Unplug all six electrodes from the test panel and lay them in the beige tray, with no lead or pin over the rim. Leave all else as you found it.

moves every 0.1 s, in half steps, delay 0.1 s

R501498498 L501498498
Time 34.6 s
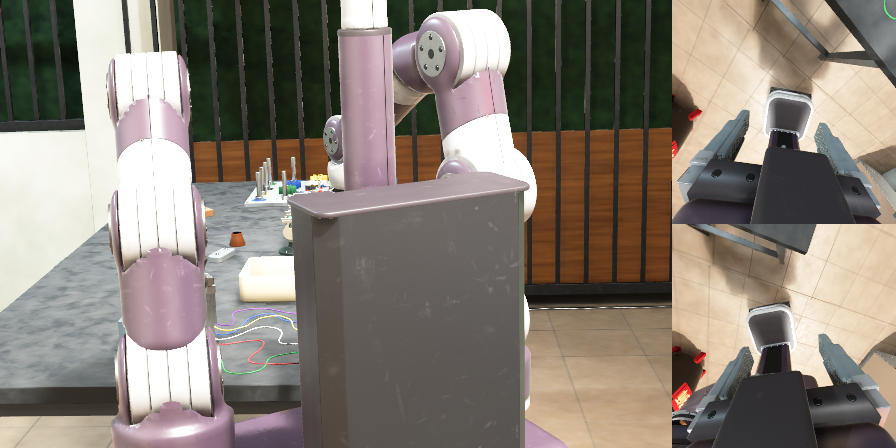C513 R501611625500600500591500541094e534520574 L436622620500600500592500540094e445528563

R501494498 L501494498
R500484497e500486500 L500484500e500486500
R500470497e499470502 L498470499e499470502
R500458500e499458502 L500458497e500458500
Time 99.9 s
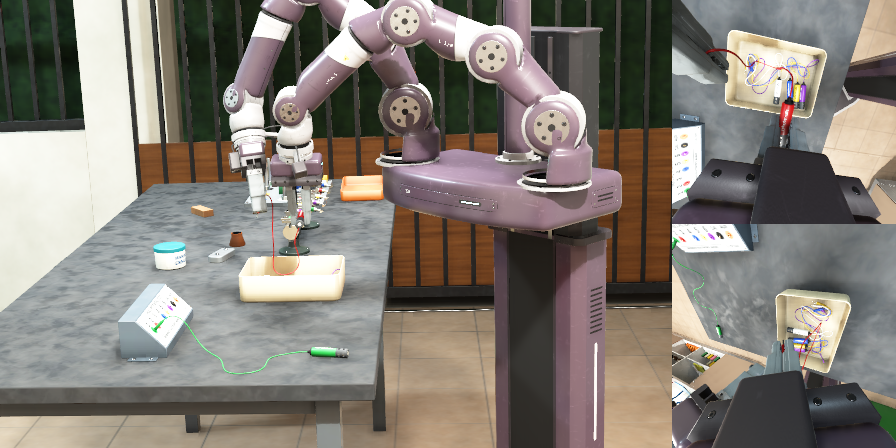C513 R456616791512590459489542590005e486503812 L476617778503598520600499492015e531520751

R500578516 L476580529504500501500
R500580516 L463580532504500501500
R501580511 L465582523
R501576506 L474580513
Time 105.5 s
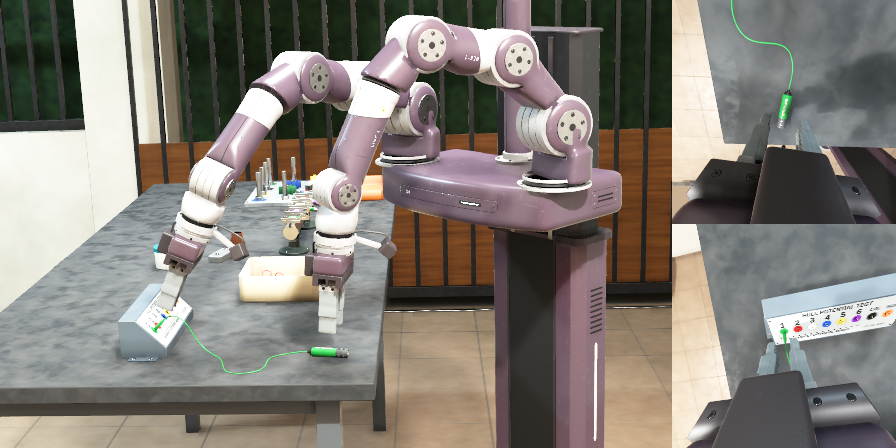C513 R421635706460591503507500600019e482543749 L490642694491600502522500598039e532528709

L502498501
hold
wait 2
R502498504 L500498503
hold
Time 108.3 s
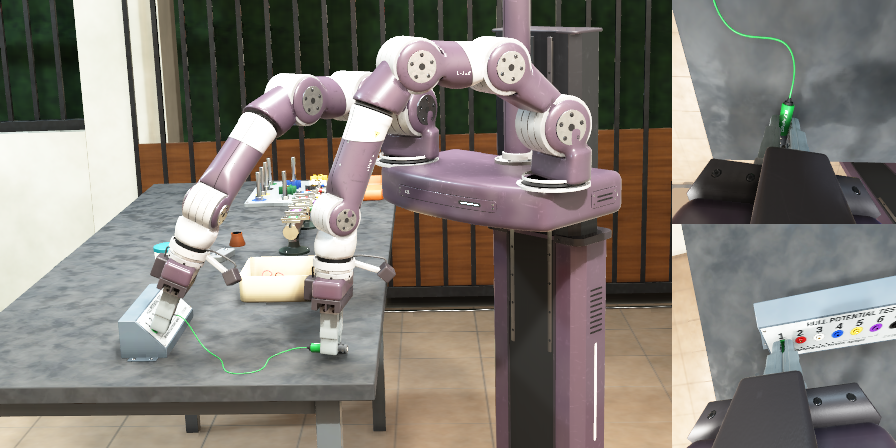C513 R417645707459591502507500600005e479553749 L489651694492600502524500597015e528536708

R537448515498498496500 L498434524502516501500
R533436529495496493500 L497420539502524501500
R529426547493496489500 L491412549502532501500
R527422561492494488500 L491412555503536500500
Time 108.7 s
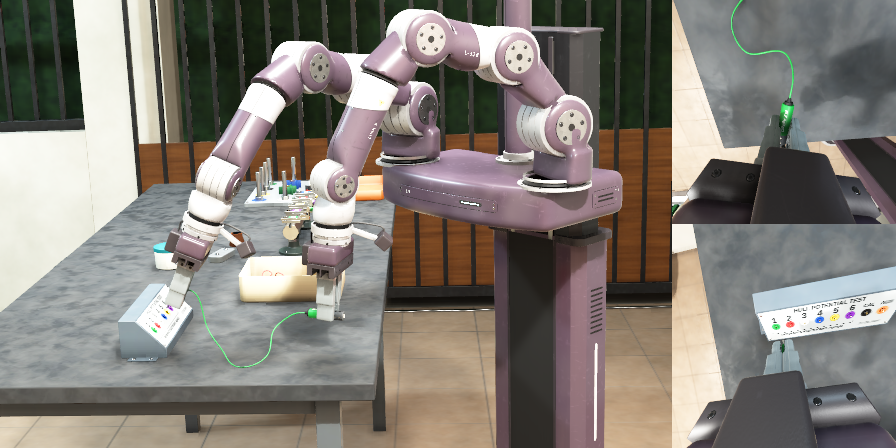C513 R424634711461592499505503600005e482539751 L489636701491600504537500593015e532525712

R528422570490494487500 L492418558503538500500
R529426572490492484500 L493424559504538501500
R528430577490492484500 L492432561504538501500
R528440577490492484500 L491440562504536501500
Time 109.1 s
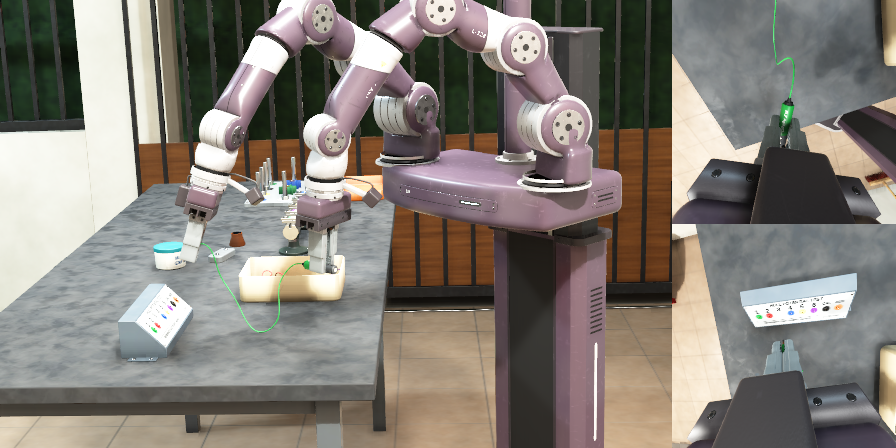C513 R430617725471595490500511599005e485518765 L487619713492599508561499579015e538514720

R532454578488492483500 L491454565504536501500
R534468579488492483500 L491466568504538501500
R534478582489492486500 L490474572503538503500
R538482583489492486500 L491478578503538503500
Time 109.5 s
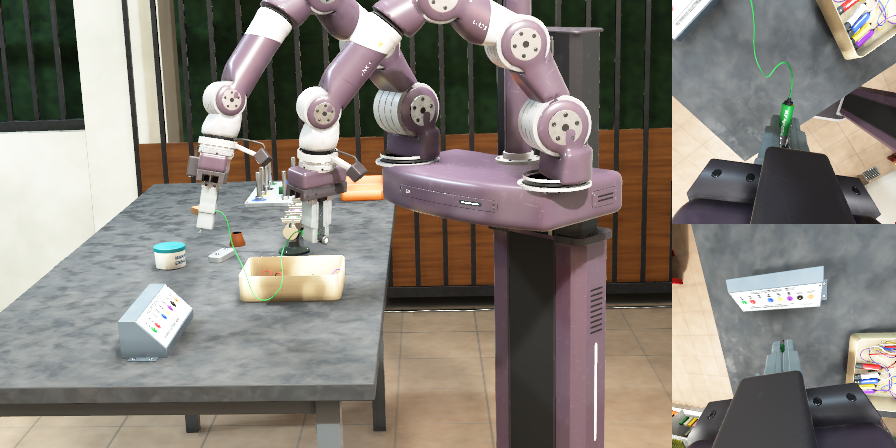C513 R436609742482596480496520598005e489506779 L485610727494599512580498559015e541509727

R538486583489492486500 L491484580503536503500
R540488584490490484500 L491486583504538501500
R538490586490490484500 L490486582504538501500
R540490587489492486500 L490486582503536503500
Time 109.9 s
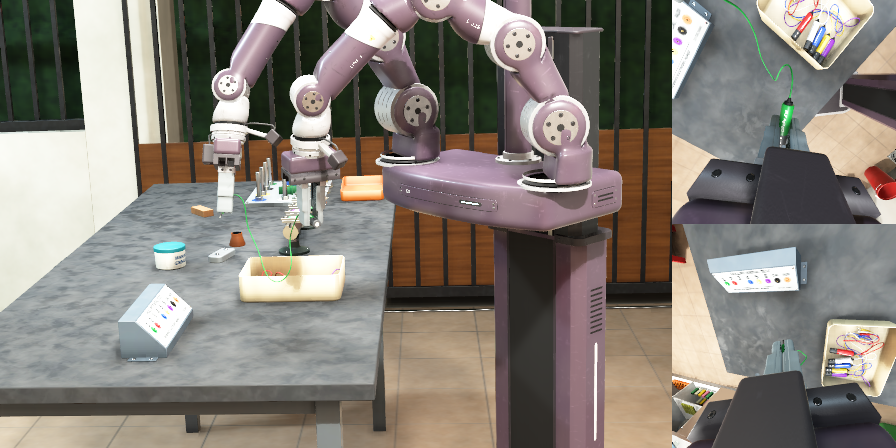C513 R443606760493595470492529595005e491500792 L482607744497599515594498535015e540509734

R541490585489492486500 L490490585503536503500
R541490585490492487500 L492490586504536501500
R538490583491492485500e496492546 L491490583504534501500e491512521
R536492576491492485500e491498524 L491490578505532504500e485512534
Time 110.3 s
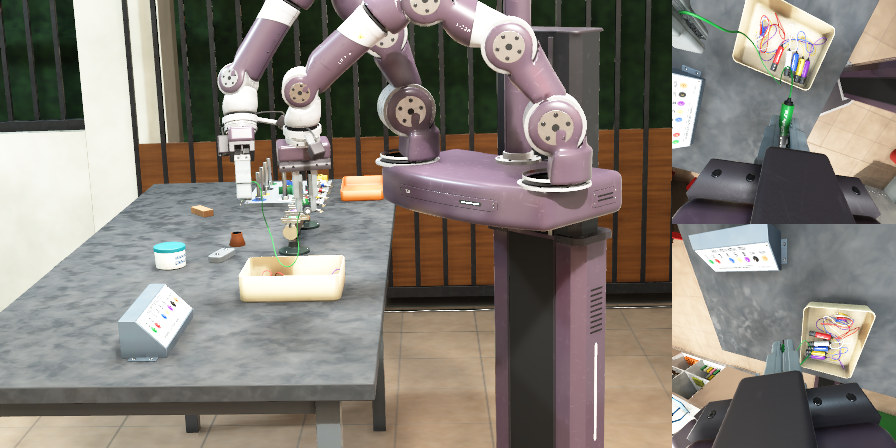C513 R451604778504592462490539592005e494498804 L480605762500599517600498509015e538511742

R528496557493494489500e493500533 L493494559503524503500e492506519
R521498538495496493500 L497498539502516501500
R513498519 L500498518
hold
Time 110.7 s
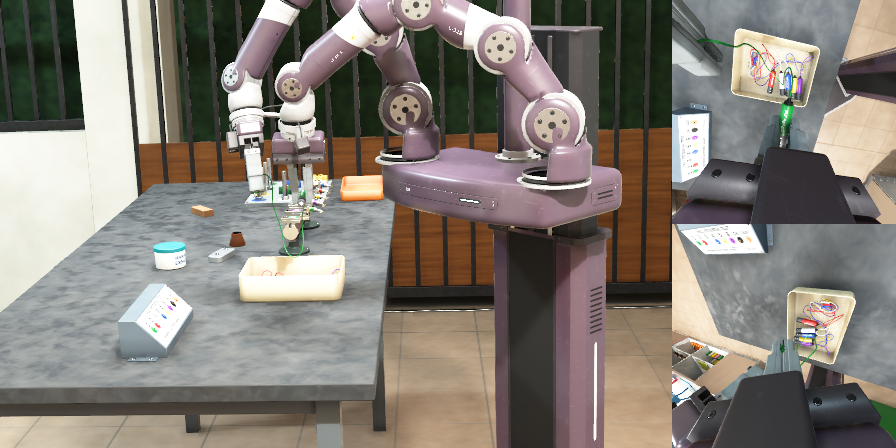C513 R456603789512590457489544589005e493497811 L478604774502598518600499492015e536513748

hold
hold
hold
hold
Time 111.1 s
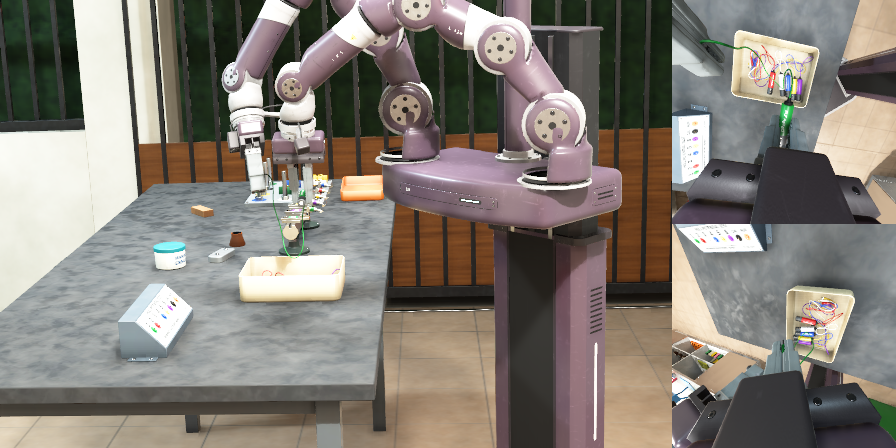C513 R456603789512590458489544589005e493497811 L478604774502598519600500493015e536513748

hold
hold
R501512498 L505512504502502501500
R501528498 L509530508
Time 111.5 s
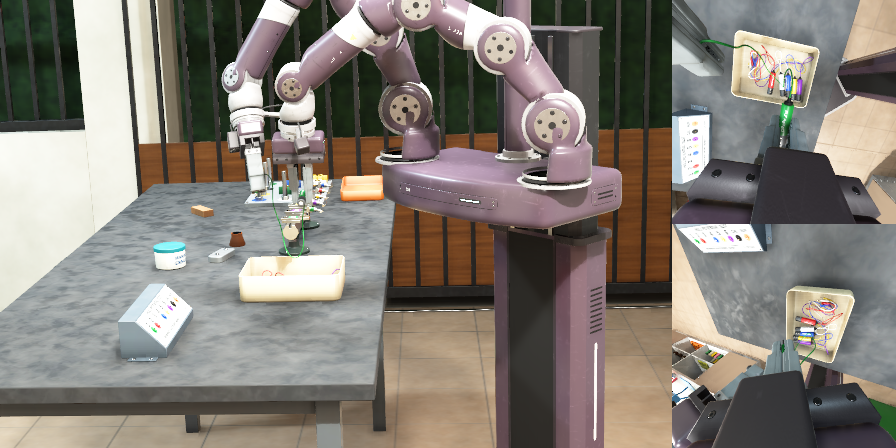C513 R456603789512590458489544589005e493497811 L478604774502598519600500492015e536513748

R500550497 L513550513503500500500
R500566497 L515564520
R499574494 L516574521
R499576494 L518578522503500503500
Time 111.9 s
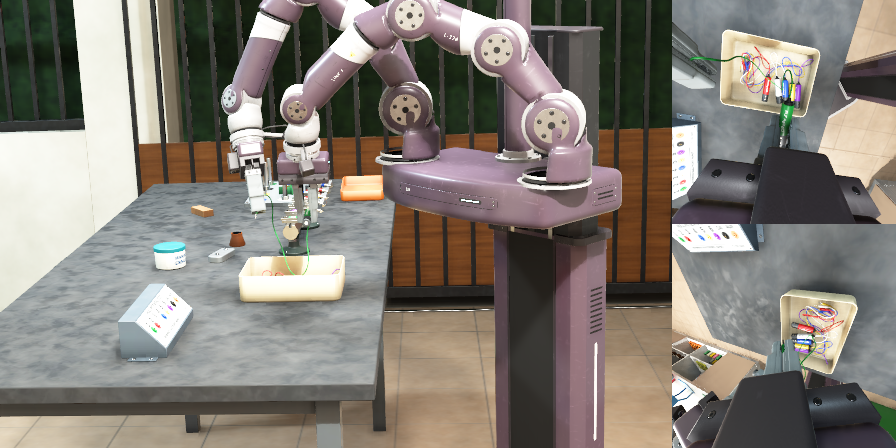C513 R455616789513590458489544589005e485503811 L480616778502598520600499492015e533518750

R499580494 L520582526504500501500
R499584494 L520584526504500501500
R500582497 L515578517
R501578498 L508566509
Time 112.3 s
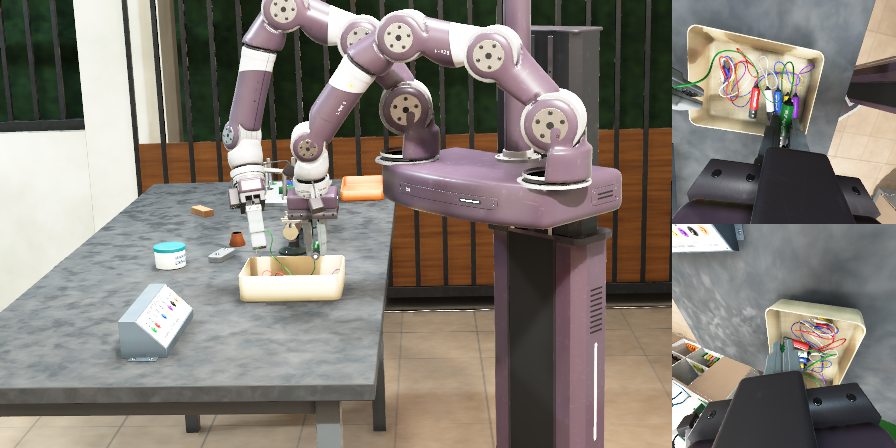C513 R455634788513590458489544589005e474515811 L484634783502597522600499492015e529527755

R501570498 L505554504
R501558498 L503544500
R503542500 L504532498
R503526500 L501520498
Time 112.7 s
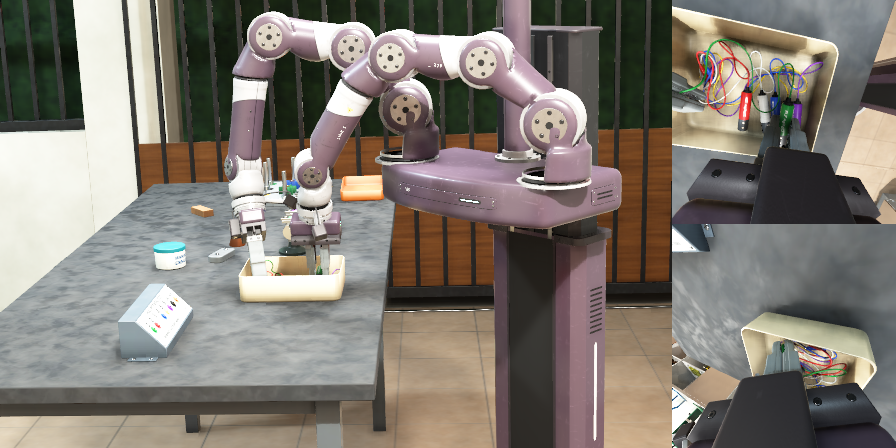C513 R455649787513590458489544589005e465530812 L484647784502597523600500492015e525537756

R503512500 L503510500
R503502500
hold
hold
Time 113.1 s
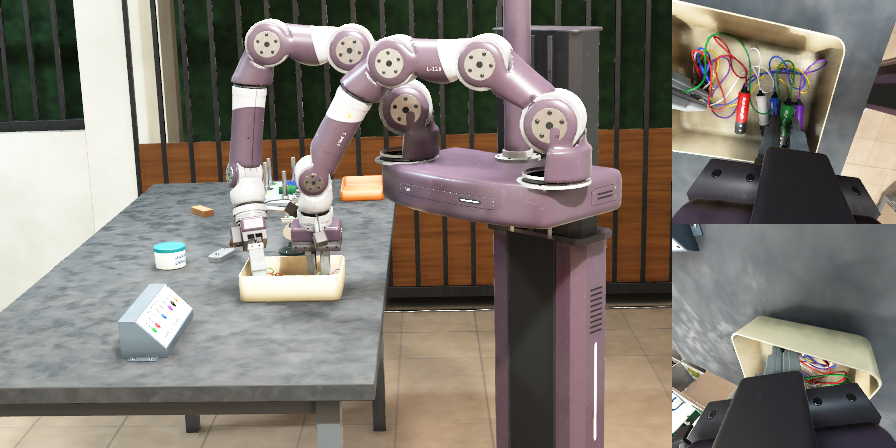C513 R455651787512590458489543589005e465531812 L484648784502597523600500492015e524538757

hold
hold
hold
L503498497
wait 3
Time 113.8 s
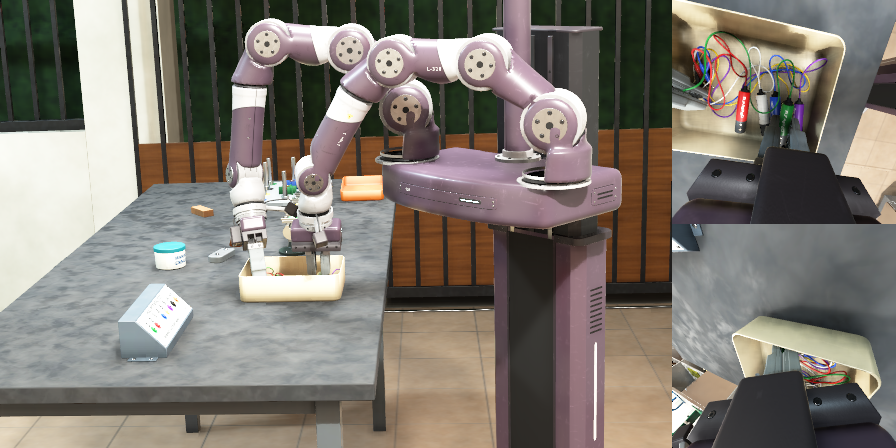C513 R455651787512590458489543589005e465531812 L484648783502597523600500492015e524538756

R503498500500500500514 L503498500500500500510
L503498500500500500507
hold
hold
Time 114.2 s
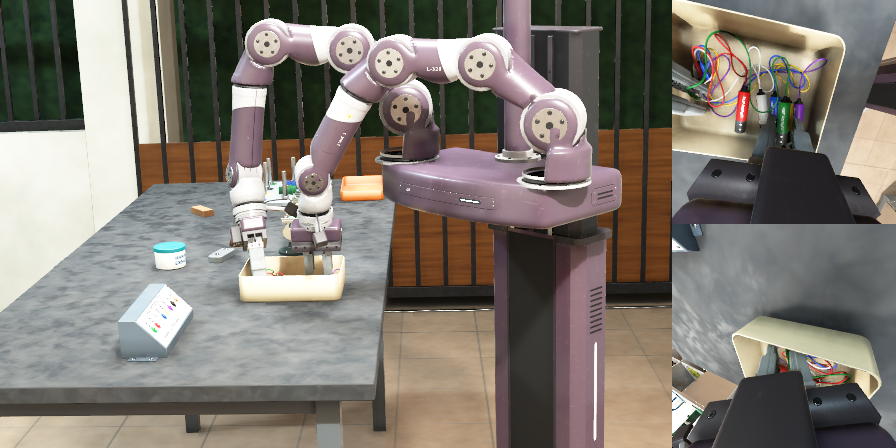C513 R455651787512590458489543589019e465531812 L484648783502597523600500492022e524538756

R503496500 L503496500
R503482500 L503482500
R503466500 L502466501
R504448498 L502446501
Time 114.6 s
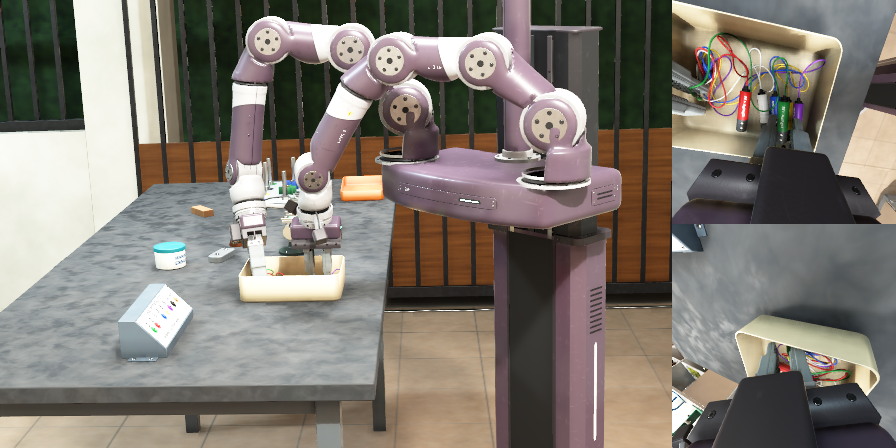C513 R455649787512590458489543589019e465530812 L484646783502597523600500492022e525537756

R504434498502500501504 L502432501500500500504
R507428501 L501432498
R513428506500500500521 L495436496500500500516
R527428514503500503500 L485438490
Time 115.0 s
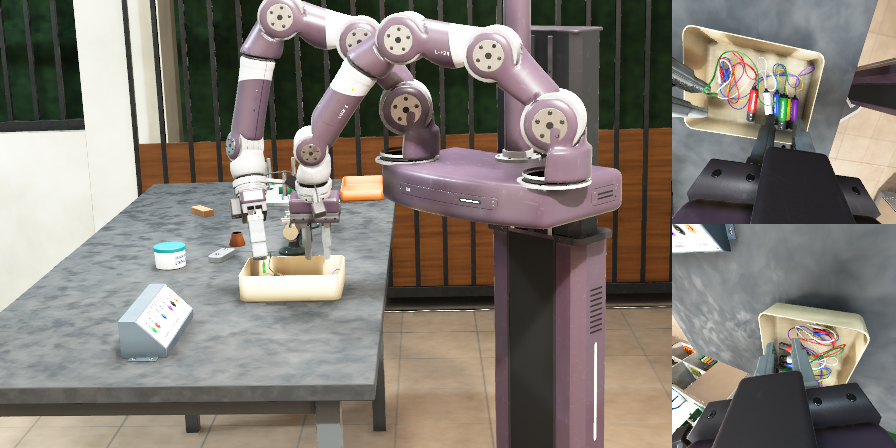C513 R455635788511590458489543590036e472519811 L484632783502597523600500492039e529528755

R542426524506500502521 L476440485498500499520
R556428530509500502500 L471444479
R560428534510500503520 L465446477497500500520
R563434533510500503500 L463450475
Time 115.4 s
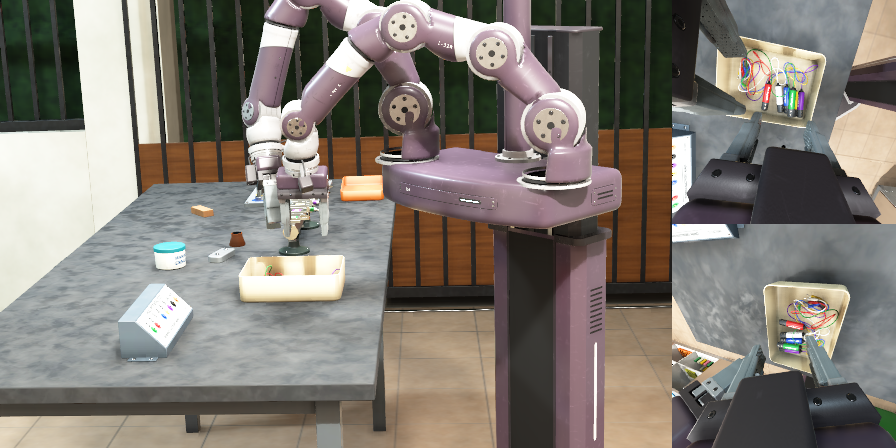C513 R464619793508592463488538592075e486504812 L478620780502598522600500492076e530523752

R563440533510500503509 L465456477497500500508
R550454528509500502500 L471466482
R536468519506500499500 L482478488
R520484511503500500500 L491488492
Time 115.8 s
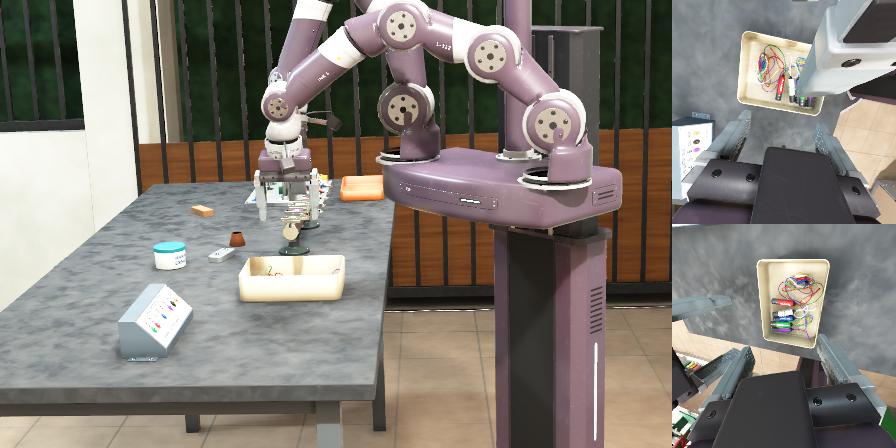C513 R475608800505595469487532594090e505493812 L471612775502598520600500492090e529522750

R507494504
L501498498
hold
R503500500501500498487
